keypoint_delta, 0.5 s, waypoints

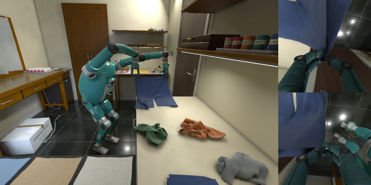R -38 326 1335, 1 100 1, -98 1 -19, 0, tips 0 -7 147, 12 1 146, -12 5 147. L 306 330 1407, 11 99 4, -19 -2 98, 0, tips 0 5 146, 12 -9 146, -12 -8 148. Base. Camera 1347, 0 36 93, 100 -1 0

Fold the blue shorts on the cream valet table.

R496501499501501500492500498t500531480i500479487m500478487 L504500504503500500504500500t500470480i500523489m500526486 B492583479
